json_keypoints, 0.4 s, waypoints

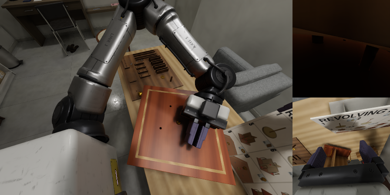R 627 5 300, 0 0 -100, 0 -100 0, 94. L 307 70 306, -67 -67 -31, 71 -71 0, 8. Base. Head 71 58. Camera 182 65 575, 17 50 -85, 95 -33 0
{"right": {"points": [626.6, 4.7, 419.7, 626.6, 61.7, 299.7, 626.6, -52.3, 299.7]}, "left": {"points": [387.5, 150.5, 342.6, 316.6, 59.9, 305.9, 296.9, 79.7, 305.9]}, "base": [0.0, 0.0, 0.000], "head": [1.239, 1.009]}

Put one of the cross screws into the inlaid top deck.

{"right": {"points": [626.6, 4.8, 419.7, 626.6, 61.8, 299.7, 626.5, -52.2, 299.7]}, "left": {"points": [388.3, 150.6, 339.7, 320.8, 56.5, 303.0, 294.1, 83.3, 303.0]}, "base": [-0.2, 0.0, 0.000]}
